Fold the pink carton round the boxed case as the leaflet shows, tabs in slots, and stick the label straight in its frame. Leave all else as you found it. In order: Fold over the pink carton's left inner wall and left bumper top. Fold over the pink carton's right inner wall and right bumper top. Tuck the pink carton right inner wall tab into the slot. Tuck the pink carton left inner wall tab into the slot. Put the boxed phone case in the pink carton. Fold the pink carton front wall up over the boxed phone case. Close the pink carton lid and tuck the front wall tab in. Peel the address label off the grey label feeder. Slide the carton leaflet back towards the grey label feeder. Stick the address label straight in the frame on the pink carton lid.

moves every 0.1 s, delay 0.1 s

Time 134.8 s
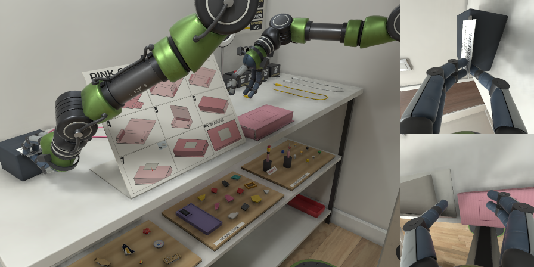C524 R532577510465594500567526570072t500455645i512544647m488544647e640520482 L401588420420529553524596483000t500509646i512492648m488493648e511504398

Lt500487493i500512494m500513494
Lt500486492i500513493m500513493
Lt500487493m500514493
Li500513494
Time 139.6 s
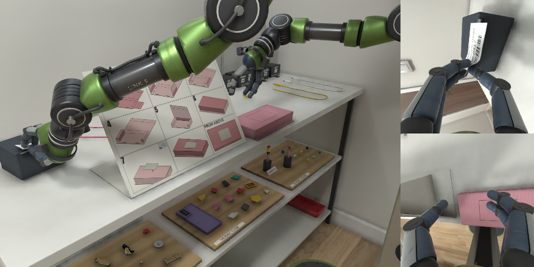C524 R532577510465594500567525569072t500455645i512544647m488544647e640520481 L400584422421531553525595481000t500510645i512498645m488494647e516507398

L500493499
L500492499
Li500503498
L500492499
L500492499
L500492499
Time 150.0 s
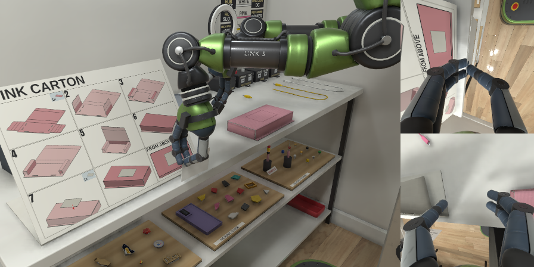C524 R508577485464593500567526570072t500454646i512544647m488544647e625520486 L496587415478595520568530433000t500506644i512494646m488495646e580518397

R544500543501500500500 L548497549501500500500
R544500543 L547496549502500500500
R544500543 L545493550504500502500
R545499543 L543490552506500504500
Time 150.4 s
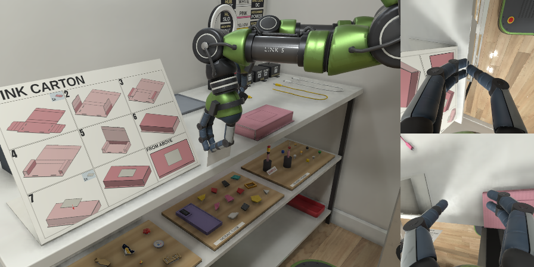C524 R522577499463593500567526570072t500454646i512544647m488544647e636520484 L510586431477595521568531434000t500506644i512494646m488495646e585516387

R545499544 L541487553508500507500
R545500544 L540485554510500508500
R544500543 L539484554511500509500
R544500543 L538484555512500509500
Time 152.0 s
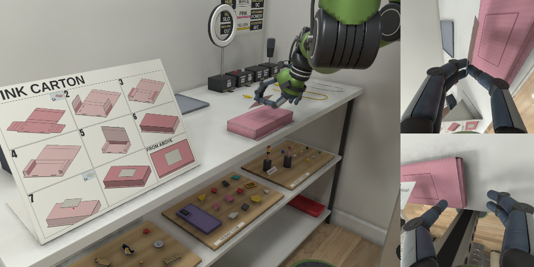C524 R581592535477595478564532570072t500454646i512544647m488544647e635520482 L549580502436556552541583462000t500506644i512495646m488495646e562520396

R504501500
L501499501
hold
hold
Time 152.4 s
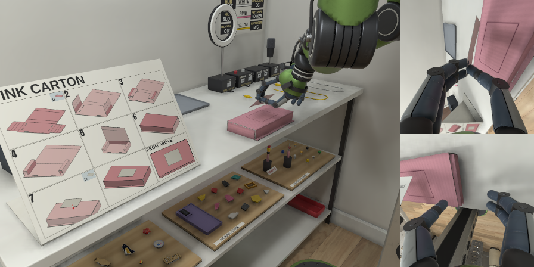C524 R582592535479595477565531570072t500454646i512544647m488544647e635520483 L549580504435554553540584463000t500506644i512495646m488495646e562520397

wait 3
R500499498 L500500498
L499500497
hold
hold
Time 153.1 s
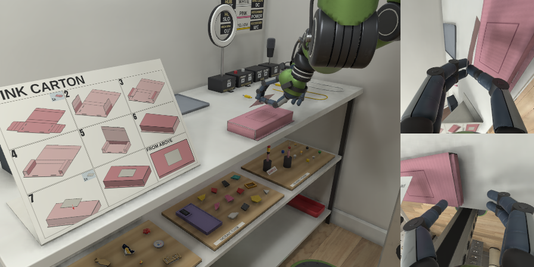C524 R582592535479595477565531570072t500454646i512544647m488544647e635520483 L549580504435554553540584463000t500506644i512495646m488495646e562520397

hold
hold
R500504498501500499500 L500505498501501499500
R500508498502500498500 L499510498501503499500
R499512497503500497500 L498517497502504498500
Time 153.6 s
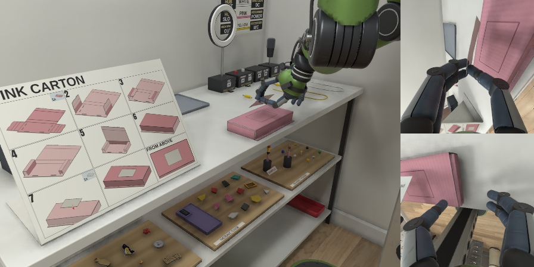C524 R582593535479595478565530570072t500454646i512544647m488544647e635520482 L549581503436555554540584463000t500506644i512495646m488495646e562520396

R499513498504500497500 L498519497502505498500
R500512498 L499519496501504497500
R500510498 L500516497500503497500
R500508499 L501514497497501495500
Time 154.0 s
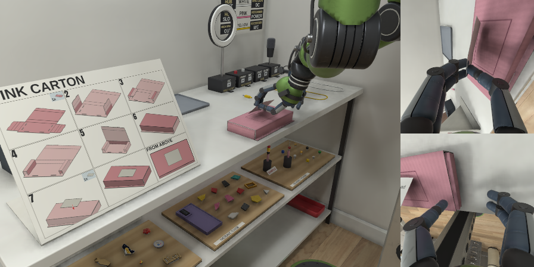C524 R581597534482597481566526571072t500454646i512544647m488544647e635520482 L548587503440555558540583462000t500506644i512495646m488495646e562520395

R500507499 L501511498494501494500
R500507499 L500507499491500490500
R501506499t500501500 L500505499488500488500
R500506499500501499500 L500503500488500487500
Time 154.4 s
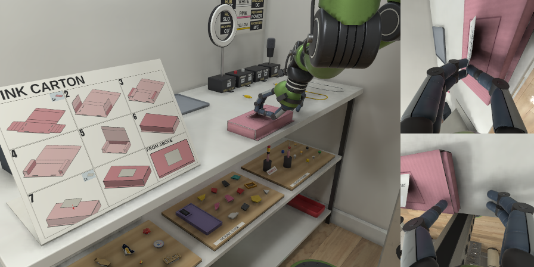C524 R581599534482596481565526571073t500454645i512544647m488544647e635520483 L549590502444562555545579457000t500506644i512495646m488495646e562520396

L500502500489500488500
Rt500503501 L500501500492500491500
L500500500
Rt500504501
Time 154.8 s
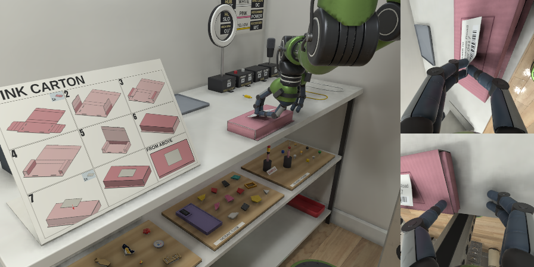C524 R582599535481596480565528570074t500453645i512544647m488544647e634520484 L549592502454576546555565448000t500507644i512495646m488495646e563520402

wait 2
Rt500505501
hold
Rt500505501
L499500500
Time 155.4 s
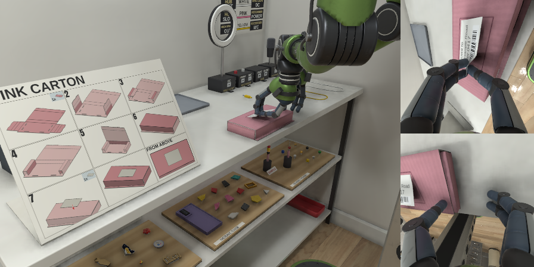C524 R581599534481596480565528570073t500454645i512544647m488544647e634520484 L549592502454577545556564448000t500507644i512495646m488495646e563520402

Rt500506501
hold
hold
Rt500506501 L499500500499500499500
L499500500497500498500
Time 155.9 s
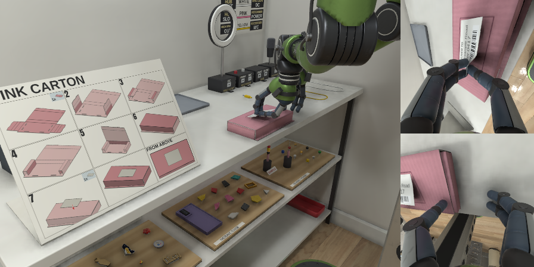C524 R581599534480596479565528570073t500454645i512544647m488544647e634520484 L549592502454577545556564448000t500507644i512495646m488495646e563520402

Rt500506501 L498501501495500495500
L498501502492500492500
Rt500507501 L498501502490500490500
L498501502490500489500
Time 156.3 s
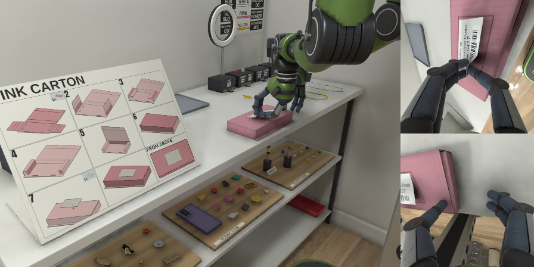C524 R581599534480596479565528570073t500454646i512544647m488544647e634520484 L549592502458581542559559445000t500507644i512495646m488495646e563520404

R500506499t500507500 L498501501492500492500
L499501500495500495500
hold
hold
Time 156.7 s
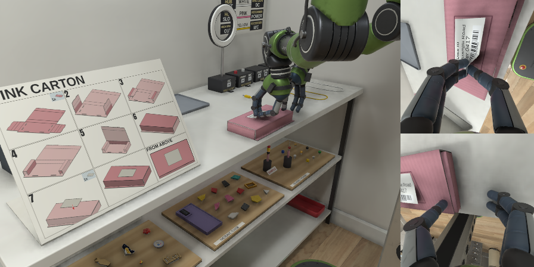C524 R581599534480596479565529570073t500454645i512544647m488544647e634520484 L548593503467588534564547440000t500507644i512495646m488495646e562519410

hold
L500500500
L500500501499499498500
Rt500508501 L500500501496499495500
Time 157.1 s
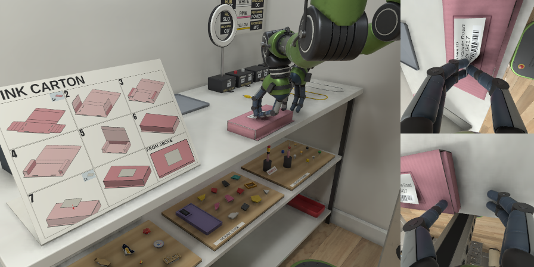C524 R581599534480596479565529570072t500454645i512544647m488544647e634520484 L548593503467589533565546439000t500507644i512495646m488495646e562519411

L499500502493500492500
Rt500508500 L498500502491500491500
Rt500508500 L498500502490500490500
L498500502492500492500
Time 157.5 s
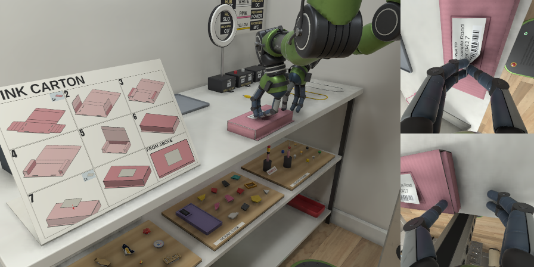C524 R581599534480596479565529570072t500454645i512544647m488544647e634520484 L548593503474593526568537437000t500507644i512495646m488495646e561519415

hold
hold
hold
hold
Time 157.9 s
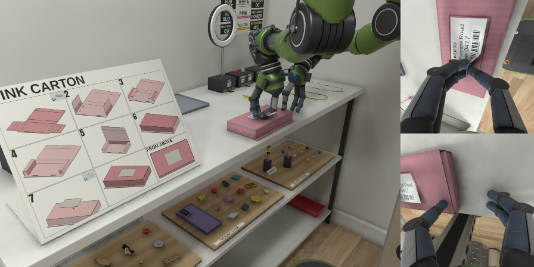C524 R581599534480596479565529570072t500454645i512544647m488544647e634520484 L548593503480596521570529435000t500507644i512495646m488495646e560518420

Rt500509501 L499500501496500496500
L498500502493500492500
L497500503490500490500
Rt500509500 L497501502490500489500
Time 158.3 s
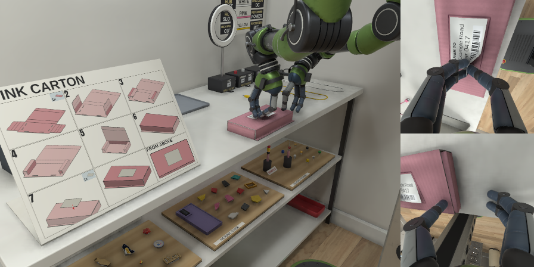C524 R581599534480596479565529570072t500454646i512544647m488544647e634520484 L548594504486598515572521433000t500507644i512495646m488495646e558517424

L498500502492500492500
L499500501495500495500
hold
hold
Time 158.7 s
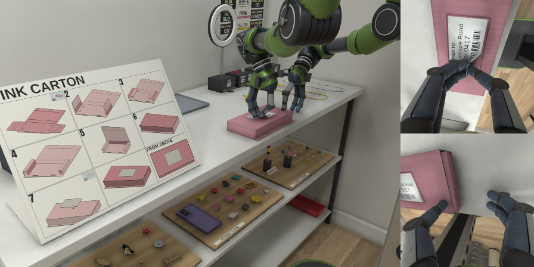C524 R581599534480596479565529570072t500455645i512544647m488544647e634520484 L547594504493599509573511432000t500507644i512495646m488495646e556515430

hold
hold
hold
L501501499
L501502499
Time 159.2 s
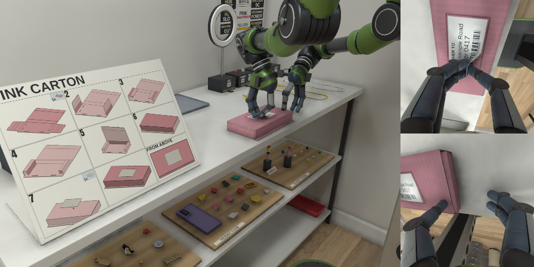C524 R581599534480596479565529570072t500455645i512544647m488544647e634520484 L547594504494599508573510432000t500507644i512495646m488495646e556515430

L501504499
L500504499
L500505499t500491496i500515491m500514493
hold
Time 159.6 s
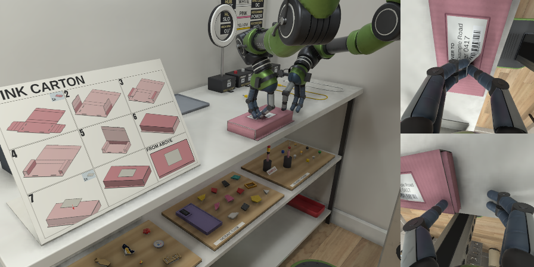C524 R581599534480596479565529570072t500455645i512544647m488544647e634520484 L547594504493599508573511432000t500506644i512495646m488495646e556515430

hold
Rt500509501
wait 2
Rt500510500 L500503499t500495498i500507497m500507497
L501502499t500499500i500500501m500500501
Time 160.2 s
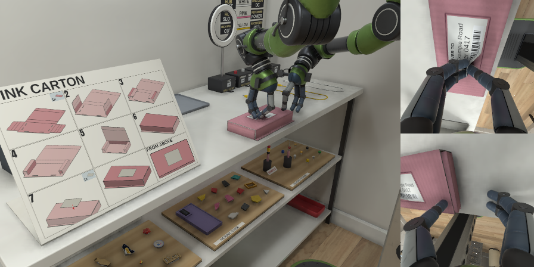C524 R581599534480596479565529570072t500455646i512544647m488544647e634520484 L547595504493599509573511432000t500507644i512495645m488495646e556515430

L501501499t500501500i500498500m500498500
L501499499t500503500i500497500m500497500
L500498500t500505500i500497499m500497499
L500497500t500510501i500492500m500491500
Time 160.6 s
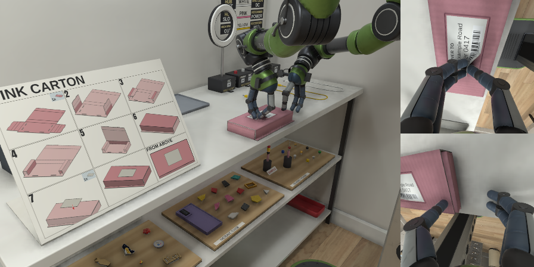C524 R581599534480596479565529570072t500455646i512544647m488544647e634520484 L547595504493599508573511432000t500508644i512493646m488493647e556515430

L500497500t500512501i500491500m500490500
L500496500t500511501i500492501
Lt500509500
hold
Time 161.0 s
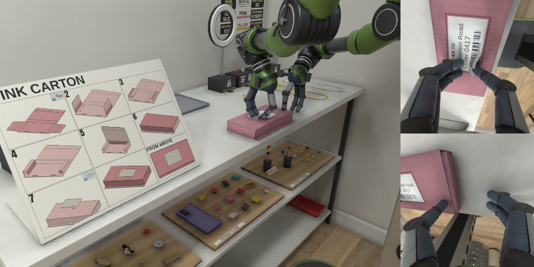C524 R581599534480596479565529570072t500455645i512544647m488544647e634520484 L547594504493599508573511432018t500519645i512484646m488484646e556515430

L503498497t500504500
L505498494
L508499492t500501501
L510499490t500500501
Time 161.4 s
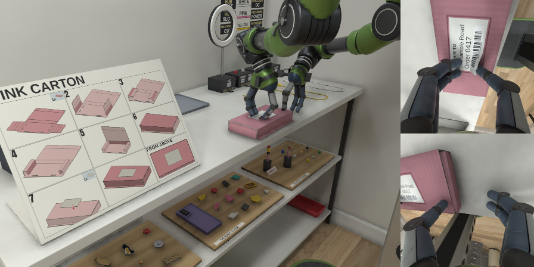C524 R581599534480596479565529570072t500455645i512544647m488544647e634520484 L548594503493599508573511432025t500524645i512482646m488482646e557515428

L510500490
L509500491t500498500
L506501494t500496499
Lt500496499
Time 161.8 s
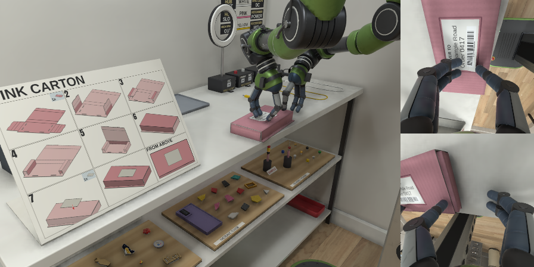C524 R581599534480596479565529570072t500455645i512544647m488544647e634520484 L551594500493599508573511432024t500523646i512482646m488482646e558516425

Lt500497500
hold
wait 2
L497499503502497503500
L494499506505495506500
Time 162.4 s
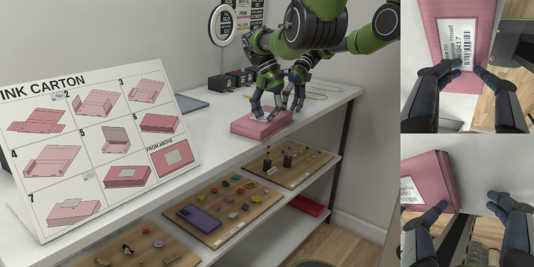C524 R581599534480596479565529570072t500455645i512544647m488544647e634520484 L552594500493599508573511432020t500519646i512482646m488482646e558517425

L491499509506493509500
L491500508507493509500
L494503505505494507500
L498506503
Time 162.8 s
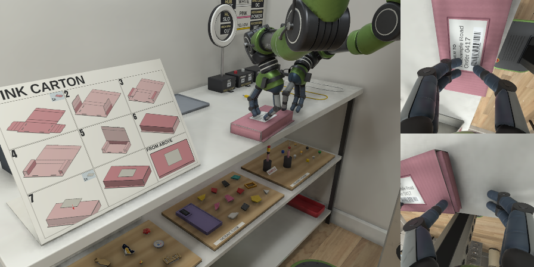C524 R581599534480596479565529570072t500455645i512544647m488544647e634520484 L549593502485598513576520438020t500519646i512482646m488482646e559517423

L505506507
L511506513
L516505520
L519504524t500504501
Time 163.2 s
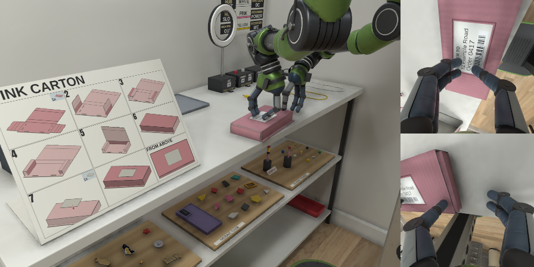C524 R581599534480596479565528570072t500455645i512544647m488544647e634520484 L550594505481597515577524441016t500515644i512482646m488482646e559516425

L520503525t500506502
L520502525t500508503
L514499521t500509503
L507496516t500509503
